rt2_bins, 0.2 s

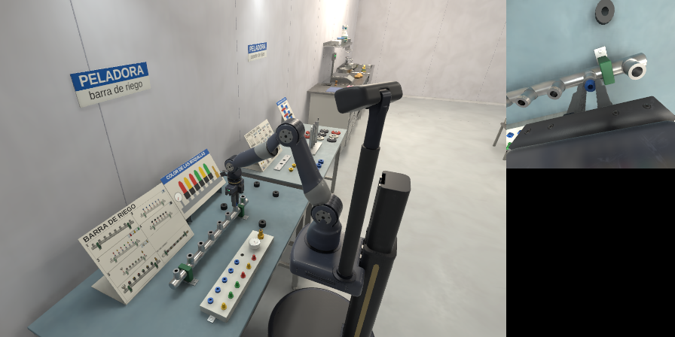R 515 -16 112, 1 0 -100, 0 -100 0, 20. Base. Camera -69 985 925, 38 -80 -47, -90 -43 -1

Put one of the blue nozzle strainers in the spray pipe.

0 128 128 128 128 128 128 174 128 128 128
